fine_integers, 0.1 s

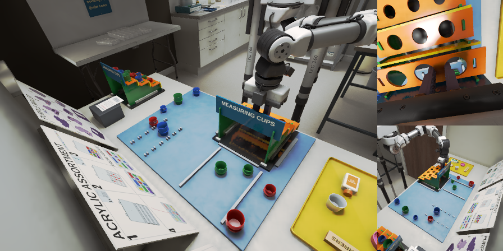R 662 106 163, -1 0 -100, 13 99 0, 19. Base. Camera 1145 234 554, -56 -51 -66, -61 79 -9
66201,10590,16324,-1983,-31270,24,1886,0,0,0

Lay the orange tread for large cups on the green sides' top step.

66199,10574,16007,-1986,-31272,-239,0,-10,4,0
